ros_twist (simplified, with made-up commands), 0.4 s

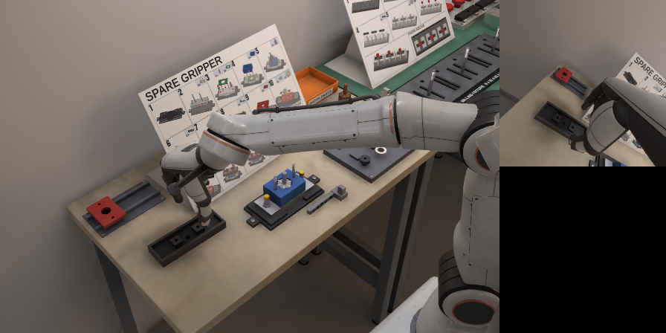R 558 281 94, 0 -1 -100, 100 0 0, 45, tips 21 20 176, 21 112 178, 9 62 106, -14 57 94, -30 55 84. Base. Camera -169 690 942, 58 -46 -67, -65 -76 -4

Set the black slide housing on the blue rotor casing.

twist: {linear: {x: 0.011, y: 0.040, z: -0.089}, angular: {x: 0.00, y: 0.00, z: 0.00}}
gripper: {position: 0.045}
thumb: {thumb_x: 0.000, thumb_y: 0.000, thumb_z: 0.000}
index: {index_x: 0.000, index_y: 0.000, index_z: 0.000}
middle: {middle_x: 0.000, middle_y: 0.000, middle_z: 0.000}
ring: {ring_x: 0.000, ring_y: 0.000, ring_z: 0.000}
little: {little_x: 0.000, little_y: 0.000, little_z: 0.000}
cmd_vel: {linear: {x: 0.000, y: 0.000}, angular: {z: 0.000}}
